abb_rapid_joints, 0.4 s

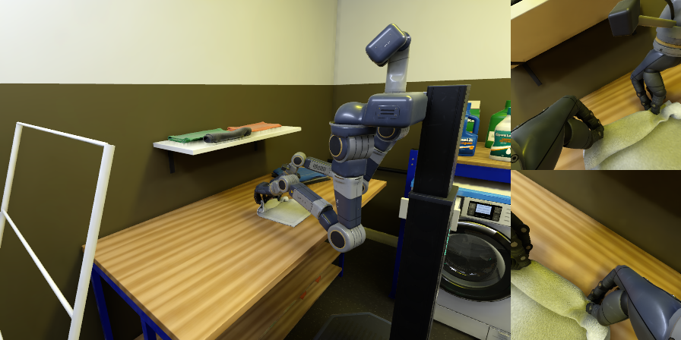R joints 9 29 -29 80 16 -71 18, 564 -64 821, -10 20 -97, 99 12 -7, 1, tips 17 33 125, 21 48 125, 7 48 126, -13 47 122, -28 49 109. L joints -32 3 17 103 -3 -45 16, 532 72 864, 38 -23 -90, -92 1 -39, 0, tips 15 -41 125, 21 -48 125, 4 -54 127, -13 -47 121, -27 -48 109. Torso joints 580. Base. Camera -224 986 1354, 64 -72 -28, -75 -66 -3
T_ROB_R: MoveAbsJ [8.6,29.2,-28.7,80.0,16.0,-71.0,18.4], vmax, fine, tool0;
T_ROB_R: g_MoveTo 0.7;
T_ROB_R: Set_thumb [16.6,32.7,124.6];
T_ROB_R: Set_index [21.4,48.3,125.0];
T_ROB_R: Set_middle [7.1,48.3,126.1];
T_ROB_R: Set_ring [-12.8,46.7,121.9];
T_ROB_R: Set_little [-27.5,48.7,109.2];
T_ROB_L: MoveAbsJ [-32.0,3.2,17.4,103.1,-2.8,-44.8,15.7], vmax, fine, tool0;
T_ROB_L: g_MoveTo 0.0;
T_ROB_L: Set_thumb [14.6,-40.7,124.8];
T_ROB_L: Set_index [20.6,-47.7,124.7];
T_ROB_L: Set_middle [4.4,-54.1,126.8];
T_ROB_L: Set_ring [-13.0,-46.6,121.4];
T_ROB_L: Set_little [-27.2,-48.4,109.2];
Set_torso [579.9];
Set_base [0.0,0.0,0.0];

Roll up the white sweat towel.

T_ROB_R: MoveAbsJ [10.2,24.0,-28.9,85.5,11.8,-64.8,18.3], vmax, fine, tool0;
T_ROB_R: g_MoveTo 0.0;
T_ROB_R: Set_thumb [18.6,64.2,111.5];
T_ROB_R: Set_index [18.6,32.7,118.0];
T_ROB_R: Set_middle [4.7,40.0,120.8];
T_ROB_R: Set_ring [-12.7,46.4,121.8];
T_ROB_R: Set_little [-27.4,48.6,109.2];
T_ROB_L: Set_thumb [18.7,-71.5,109.6];
T_ROB_L: Set_index [19.2,-32.5,117.4];
T_ROB_L: Set_middle [4.9,-42.4,120.8];
T_ROB_L: Set_ring [-13.0,-46.5,121.4];
